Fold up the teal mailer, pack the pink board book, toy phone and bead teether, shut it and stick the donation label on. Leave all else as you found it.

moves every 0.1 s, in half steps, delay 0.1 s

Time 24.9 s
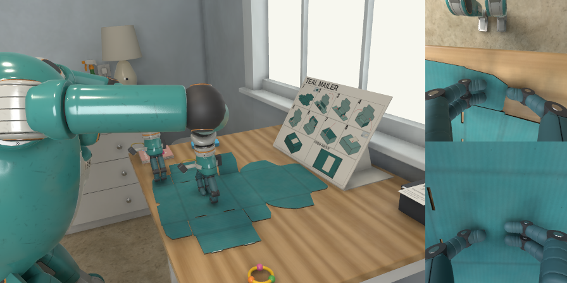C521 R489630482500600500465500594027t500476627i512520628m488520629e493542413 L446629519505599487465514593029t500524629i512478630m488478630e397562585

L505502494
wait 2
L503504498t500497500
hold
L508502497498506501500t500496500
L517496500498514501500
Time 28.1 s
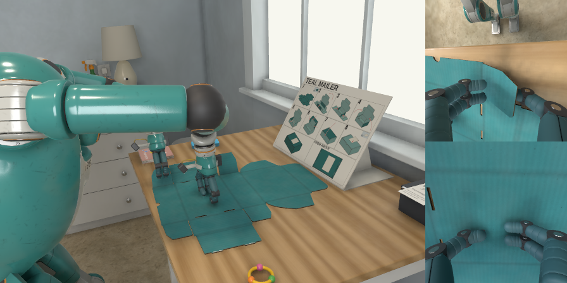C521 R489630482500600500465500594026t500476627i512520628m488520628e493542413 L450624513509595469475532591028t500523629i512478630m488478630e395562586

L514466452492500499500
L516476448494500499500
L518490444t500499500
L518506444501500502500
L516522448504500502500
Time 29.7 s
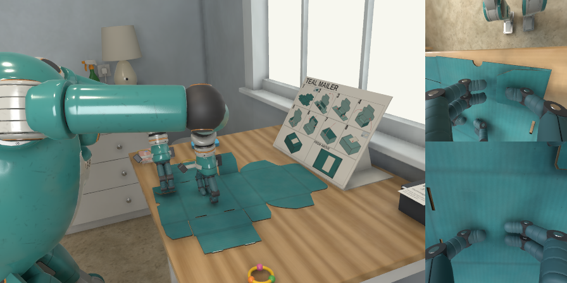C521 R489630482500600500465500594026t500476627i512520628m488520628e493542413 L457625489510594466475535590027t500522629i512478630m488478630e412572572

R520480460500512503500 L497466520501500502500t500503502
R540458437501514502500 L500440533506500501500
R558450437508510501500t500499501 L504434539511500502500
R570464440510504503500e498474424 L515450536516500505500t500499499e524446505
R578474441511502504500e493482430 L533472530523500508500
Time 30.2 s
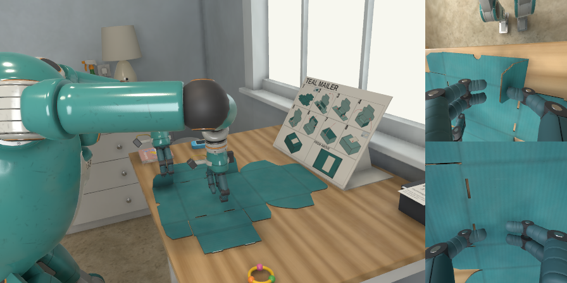C521 R498622470499600504473496596029t500476629i512522630m488522630e494537400 L457613496509596472475529592030t500525630i512478630m488478630e412564576

R582480443512500503500e492490436 L546492521527500510500
R580492440511500504500e491500444 L554506512530500510500
R570510440507500502500e492510459 L558516504528500507500
R559528446504500499500e494518475 L562522493521500504500
R540548457 L561536482514500505500
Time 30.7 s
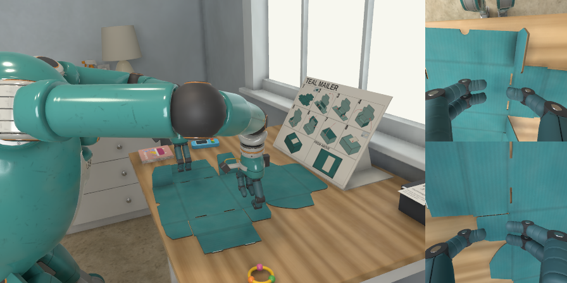C521 R519620454496599513473487596029t500476630i512522630m488522630e492535384 L471613501501600496473504596029t500524629i512478630m488478630e427556567

R523554478500500500500 L562546473
R508546494 L551550474502500499500
R501528504 L530550483
R497512512 L511548492
R492508523 L503548498
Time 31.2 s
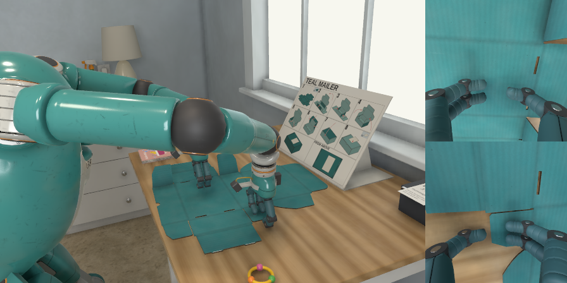C521 R524630451496599513473486595028t500477629i512522630m488522630e492541384 L483625495500600500473500596029t500524629i512478630m488478630e436561554

R491508524 L502540499
R494508515 L501522502
hold
Rt500503501 Lt500499502i500498502m500498502
Li500498503
R496508511t500504501 Lt500499503i500497504m500498503
R495508514 Lm500497503
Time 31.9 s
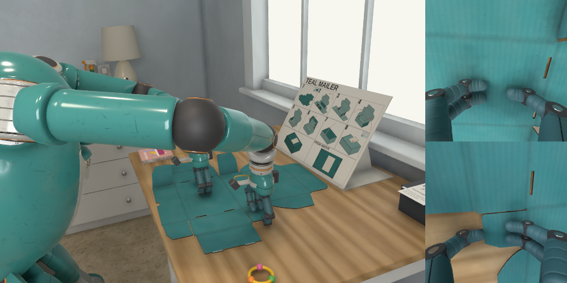C521 R523630453497599512473487596031t500474629i512522630m488522630e492542386 L483629495501600500474500596028t500524628i512479629m488479629e435564552

R494508515t500505501 Lt500499503i500497504m500497503
R494510515t500506501 Lt500499503i500496504m500497503
R494510515t500507500
Rt500508500 Lt500499503i500496504m500497503
hold
R494508512t500509500 Li500496504m500496503
R498504507 Li500495504
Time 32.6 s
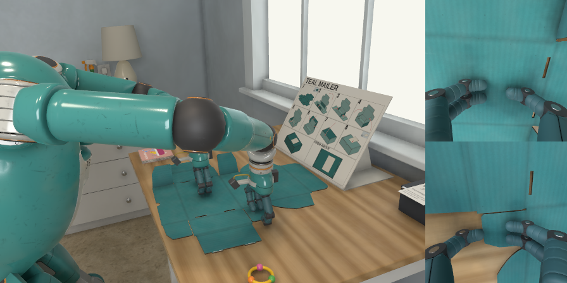C521 R523629454497599512474488596032t500473630i512522630m488522630e492542387 L483629495501600500473500596028t500523629i512478630m488478630e435563552

R499498506505498504500t500510499 Lm500496503
R499488508508500504500 Lt500500503m500496504
R497480512511500504500t500508497
R495472516512500503500t500508496 Li500495505
R496476518510500503500
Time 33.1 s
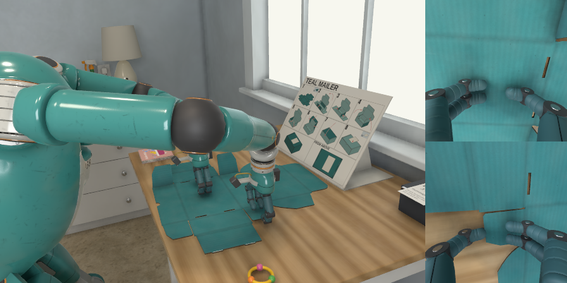C521 R523628453495599514474485595029t500476632i512522630m488522630e492541384 L483629495501600500473500596028t500523629i512478630m488478630e435563553

R495488516t500509495
Li500494504m500495503
Rt500508495
Rt500508495 Lt500501502i500493504
R496500515e502494506 Lm500494503
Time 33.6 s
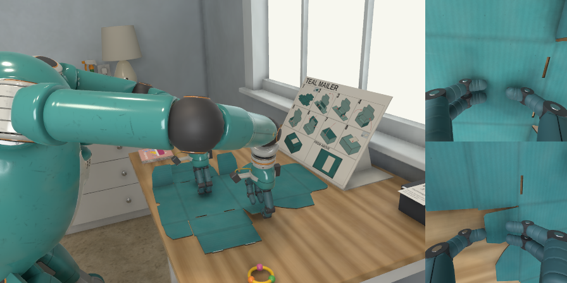C521 R523624453495598519474481595028t500477630i512522630m488522630e491540382 L483628495501600500473500596027t500523630i512479630m488478631e435563553

R494490519507498502500
R492478526512498503500t500507497
R489470536518500504500 Li500492504
R488472537519500506500
R495488514514500505500t500505500 Lm500493503
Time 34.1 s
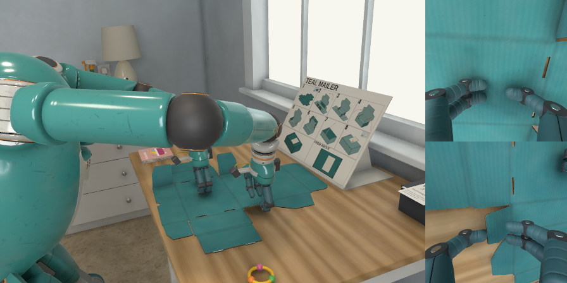C521 R523619456493597525474474593026t500479626i512522630m488522630e491538380 L483629495501600500473500596028t500523630i512478630m488478631e435563553

R505508476t500501502
R510528460498500501500t500498504
R511538464t500496503 Lt500502502
R507548480494500499500t500494502 Lt500503502
R504552495493500498500e505514516 Li500492505
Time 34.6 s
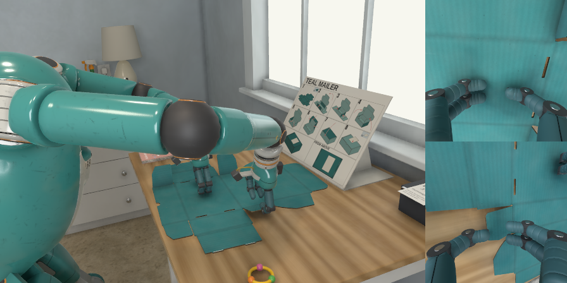C521 R523621452491595530474469592024t500481628i512522630m488522630e490540376 L483629495501600500473500596028t500522629i512478630m488477630e435564553

R498536517t500497501
R494508535501500502500 Lt500503503
R491484544507500502500
R490470543512500503500
R490464543514500505500 Li500491505
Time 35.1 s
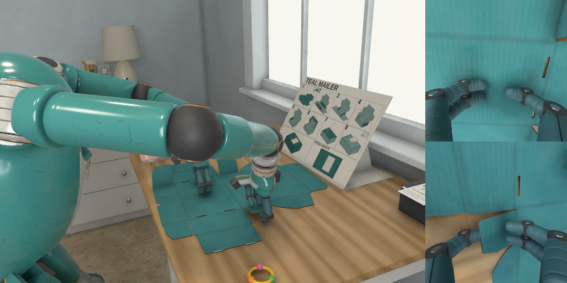C521 R522626457492595529474470592029t500476629i512522630m488522630e491543381 L483629495501600500473501596028t500523629i512478630m488478630e435564553

R491464544512500503500 Lt500504503m500493504
R490472550
R488482557504500502500
R487498560501500502500e509498546 Li500491506
R488512557497500500500
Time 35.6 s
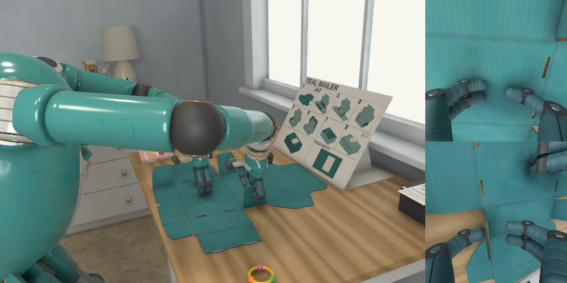C521 R518618470489592537475461589029t500476630i512522630m488522630e492542385 L483629495501600500473500596028t500523629i512478630m488478630e435564553

R488526551494500499500 Li500490506
R488542544494500499500 Lt500504503
R494544529
R500538510t500501500
R503524500 Lt500505503
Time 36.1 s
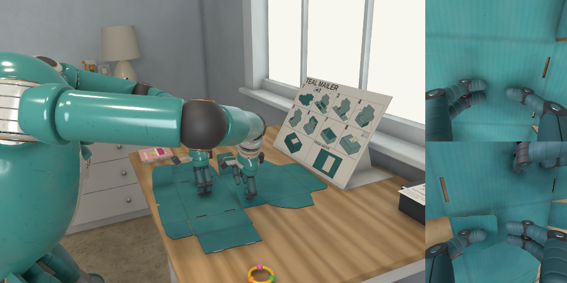C521 R515625482490593534475464590029t500476629i512522630m488522630e493545397 L483629495501600500473501596028t500523629i512478630m488477630e435563553

Li500489506m500493504
Rt500499501
hold
hold
R505478484500500500500 L484490509i500488506
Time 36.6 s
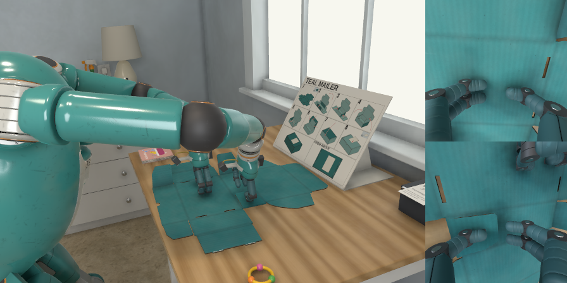C521 R515626482491594534475465590027t500478628i512522630m488522630e493546398 L483629495501600500473501596028t500523629i512478630m488477630e435563553

R505446466494500499500t500498502 L468458521498498501500
R498428457488500497500e502440466 L451440532496498498500t500500501m500499501
R479440458482498496500t500499500e500440477 L439442538493500498500t500497498i500506497m500505498
R459468466474498495500e502452499 L431452544492500499500i500509495m500506497
R447494480470500493500 L432456546489500498500t500497498i500509495
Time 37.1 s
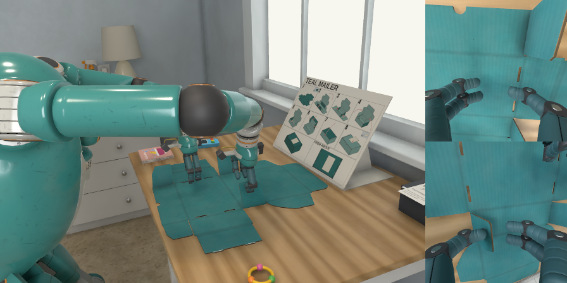C521 R514614474493596525474474593029t500476630i512522630m488522630e493536392 L474618501502600497473504596038t500526632i512468635m488473634e429559564

R438512491468500491500 L430460547489500498500m500502498
R431524502472500493500 L430466547487500500500
R428538517482500496500 L436482548483500498500e408474564
R430550530492500499500 L442502549480502497500
R446556528496500501500 L454528542480502497500
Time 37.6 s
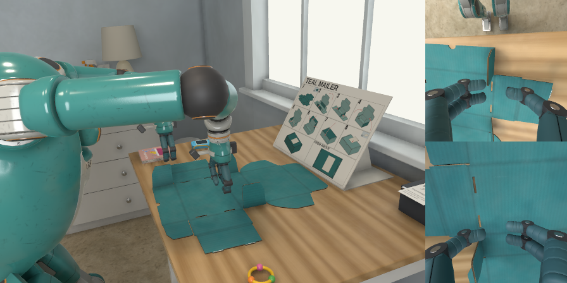C521 R497617472500600502473499596029t500476630i512522630m488522630e494532401 L456608513505599485473516595029t500523630i512477631m488477630e408553582

R466558518 L470548533482500496500
R484556509e497530520 L484560519488500497500
R496552501e497526512 L494562509494500499500
R499534498 L497542502
Ri500501502m500501502
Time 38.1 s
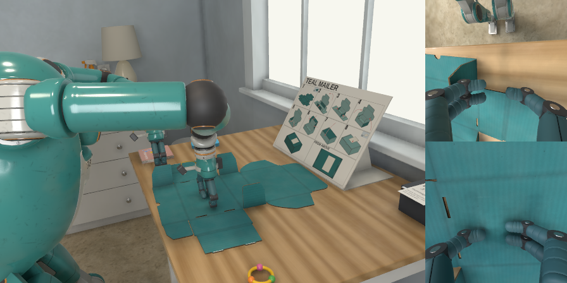C521 R489630476500600500473500596028t500476628i512521629m488521629e493539409 L448620520508596472474529592029t500523630i512477631m488477630e390555589

Rt500501502m500502502
Ri500502503m500502503
Rt500502503m500503503 L503500500
Ri500503504
Rt500502504m500503504 L506500501
Ri500503505m500503504 L507500502
hold
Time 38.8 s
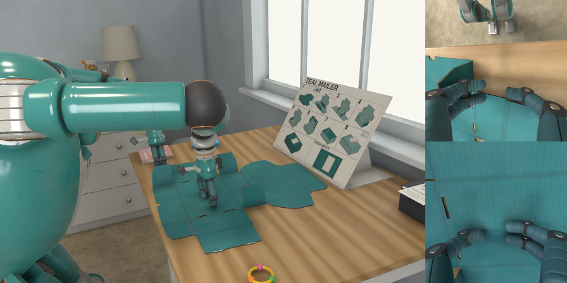C521 R489630476500600500473500596029t500476628i512522629m488522629e493539409 L448622520508596472474529592029t500523630i512477631m488477630e390556588

Rt500501504m500503504
R500528497i500504505m500504504
hold
L503510500
L502526496503500500500
L506528485
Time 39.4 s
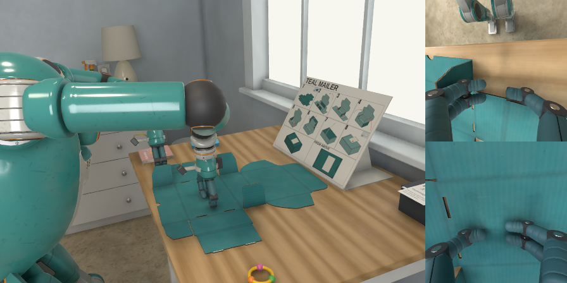C521 R489629476500600500473500596028t500477629i512522630m488522630e493539409 L448623520508596472474529592029t500523630i512477631m488477630e390557588

Ri500505505m500505504 L513512468498498501500
L514490459494498499500
L514474459488500497500
L516464461485500496500
L514460459488500497500
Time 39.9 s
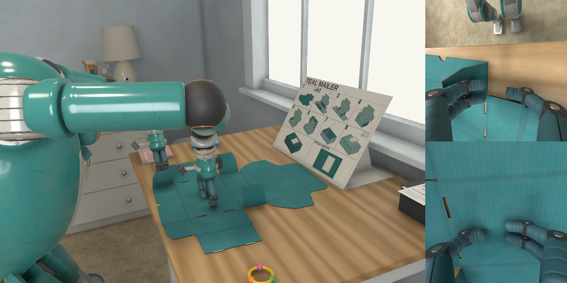C521 R489629476500600500473500596028t500477629i512522630m488522630e494539409 L451622511509594468474534590028t500523630i512477630m488477630e395561585

Ri500506505m500506504 L515466454490500497500
L518478447
L519492446500500500500
L519508446503500500500
L519522448504500502500
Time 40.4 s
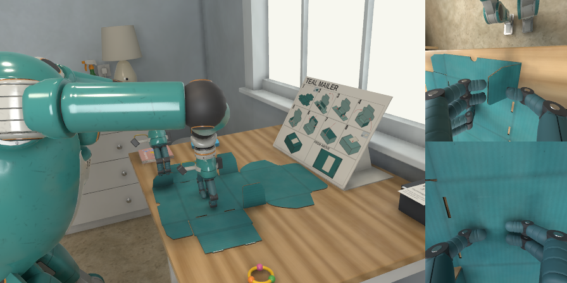C521 R489629476500600500473500596028t500477630i512522630m488522630e494539409 L455616497511592463475538589029t500523630i512477630m488477630e404564581

L515536454
Rt500500503i500507505m500507504 L512542469503500500500
L508538487
L503526498t500501500
hold
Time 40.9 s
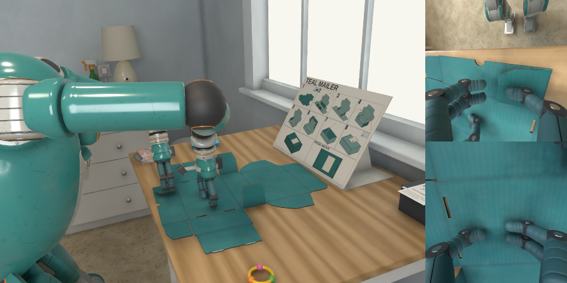C521 R489629476500600500473500596028t500477630i512522630m488522630e494539409 L457625489510593466474536590028t500523629i512477630m488477630e412571573

Rt500499503
Ri500507505m500507504
hold
hold
R490496480501500502500i500508505 L499478516501500502500
R479468458 L498448531504500502500
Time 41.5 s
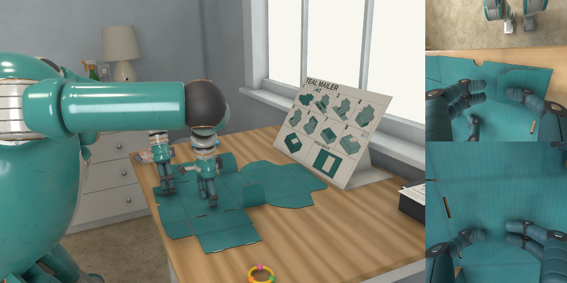C521 R489629476500600500473500596028t500477630i512522630m488522630e494539409 L457625489510594466474535590028t500523629i512477630m488477630e412572572

R469454438506500501500t500499501 L504432539508500501500t500501501
R463456423510500503500t500500498i500496498m500497498 L507440540514500505500
R460472413511500504500i500494496m500495497 L524464532520500507500
R460480410511500504500t500500498i500494496m500495497e478474394 L541486524526500508500t500499500
R461490412511500504500t500500499m500497498e472478399 L552502516529500508500e562474459
